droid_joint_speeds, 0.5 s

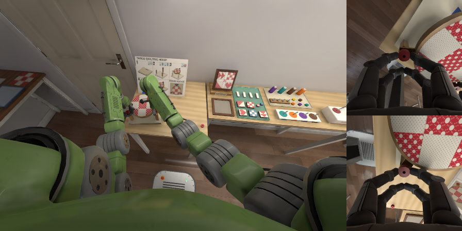R joints -40 44 4 56 127 133 158, 521 154 989, 2 -7 -100, 98 21 0, 19, tips 18 -17 146, 18 18 146, -18 5 142, -18 -6 142. L joints 22 -10 76 36 132 133 -121, 483 355 989, -5 -5 -100, 65 -76 0, 19, tips 19 17 146, 18 -18 146, -18 -6 142, -18 6 142. Torso joints 828. Base. Camera 102 9 1659, 51 5 -86, 10 -99 0

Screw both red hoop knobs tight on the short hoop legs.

[0.01, 0.00, 0.00, 0.00, 0.02, -0.01, 0.05, 0.97, 0.000, 0.000, 0.000, 0.000, 0.000, 0.000, 0.000, 0.000, 0.000, 0.000, 0.000, 0.000, 0.03, -0.15, 0.20, -0.10, 0.12, -0.25, -1.33, 0.96, -0.001, 0.002, 0.001, 0.000, -0.004, 0.001, 0.000, -0.007, 0.003, 0.000, 0.005, 0.002, 0.000, 0.000, 0.000, 0.000]
